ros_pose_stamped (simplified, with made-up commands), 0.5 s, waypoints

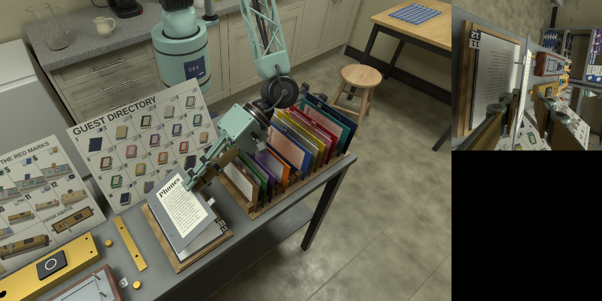R 891 -424 1000, 0 -85 -53, 0 -53 85, 30. Base. Camera 1310 -580 1618, -56 36 -74, 57 82 -4
pose: {position: {x: 0.8913, y: -0.4239, z: 1.0004}, orientation: {x: 0.875, y: -0.001, z: -0.001, w: 0.485}}
gripper: {position: 0.0300}
base: {forward: 0.0000, left: 0.0000, turn_left: 0.000}

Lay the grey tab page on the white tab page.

pose: {position: {x: 0.8913, y: -0.4228, z: 0.9800}, orientation: {x: 0.911, y: -0.002, z: -0.001, w: 0.413}}
